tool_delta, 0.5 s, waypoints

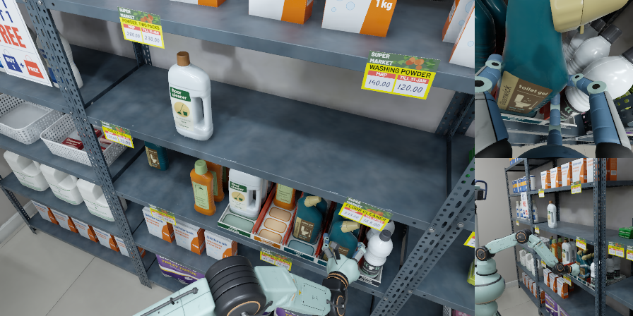R 363 958 589, 51 25 82, 85 0 -53, 75, tips 0 -87 142, 19 15 147, -20 15 149. Base. Camera 1071, 0 69 72, 100 0 0

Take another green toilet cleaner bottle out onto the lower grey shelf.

R498501500499499499487t500537509i488484494m492496496 B500500500
